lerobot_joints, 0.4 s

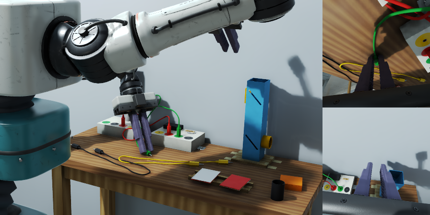R joints 136 62 -122 114 -109 60 59, 588 -310 326, 77 -2 -64, -3 -100 0, 20. L joints 68 -4 -68 40 -90 83 -85, 502 -97 17, -29 -44 -85, 84 -54 0, 13. Torso joints 308. Base. Camera -644 -724 493, 86 44 -26, 46 -89 2
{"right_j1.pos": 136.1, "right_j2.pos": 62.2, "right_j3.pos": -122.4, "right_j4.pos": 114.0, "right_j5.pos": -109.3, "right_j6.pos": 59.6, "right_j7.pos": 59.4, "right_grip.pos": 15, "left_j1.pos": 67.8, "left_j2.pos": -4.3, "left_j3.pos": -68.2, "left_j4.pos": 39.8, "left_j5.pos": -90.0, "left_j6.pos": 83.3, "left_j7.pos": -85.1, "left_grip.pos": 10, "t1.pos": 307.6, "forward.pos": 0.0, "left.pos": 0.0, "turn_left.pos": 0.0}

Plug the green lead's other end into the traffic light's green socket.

{"right_j1.pos": 136.1, "right_j2.pos": 62.2, "right_j3.pos": -122.4, "right_j4.pos": 114.1, "right_j5.pos": -109.3, "right_j6.pos": 59.6, "right_j7.pos": 59.4, "right_grip.pos": 15, "left_j1.pos": 69.7, "left_j2.pos": -1.8, "left_j3.pos": -69.3, "left_j4.pos": 47.4, "left_j5.pos": -91.4, "left_j6.pos": 84.2, "left_j7.pos": -82.4, "left_grip.pos": 0, "t1.pos": 307.6, "forward.pos": -0.1, "left.pos": 0.0, "turn_left.pos": 0.0}
